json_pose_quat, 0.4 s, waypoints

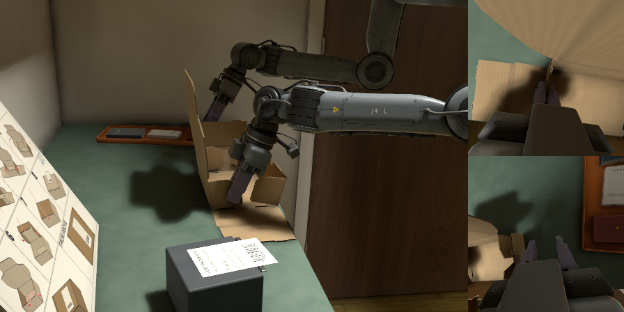R 517 -246 898, 50 17 -85, 4 -98 -17, 40. L 495 111 835, 38 1 -92, 5 -100 1, 7. Base. Camera 624 1017 1242, -13 -93 -33, -99 13 2
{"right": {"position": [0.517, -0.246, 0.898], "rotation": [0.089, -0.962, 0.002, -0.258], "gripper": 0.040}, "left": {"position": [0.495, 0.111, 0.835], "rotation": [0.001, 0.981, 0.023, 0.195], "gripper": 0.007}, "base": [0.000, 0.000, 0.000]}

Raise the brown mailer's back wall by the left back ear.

{"right": {"position": [0.516, -0.246, 0.898]}, "left": {"position": [0.491, 0.110, 0.829], "rotation": [-0.001, 0.985, 0.023, 0.169], "gripper": 0.005}}
